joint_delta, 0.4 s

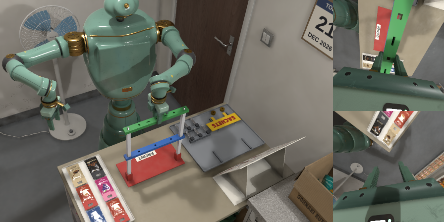R joints 94 76 -83 108 -128 120 -69, 399 -411 352, 1 0 -100, 87 -49 0, 55. L joints 99 5 -82 57 134 -125 16, 544 31 391, 0 0 -100, 99 16 0, 30. Torso joints 453. Base. Camera 1577 -382 1543, -65 29 -70, 34 94 7

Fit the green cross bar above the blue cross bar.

L490503500507486510497470 B500500500
